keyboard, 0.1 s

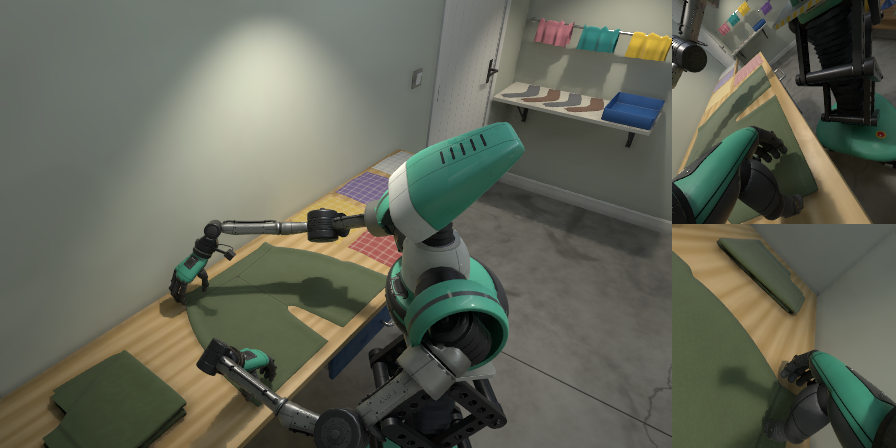R -433 1028 1134, -7 100 6, -67 0 -74, 62, tips 15 8 125, 21 85 126, 4 86 125, -12 86 122, -27 88 109. L -185 1033 798, 0 100 -1, -59 0 -81, 62, tips 15 -9 125, 21 -85 126, 4 -85 125, -12 -86 122, -27 -88 110. Base. Camera 1924, 1 56 83, 100 -1 0

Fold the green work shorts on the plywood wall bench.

R> f1 L> d1
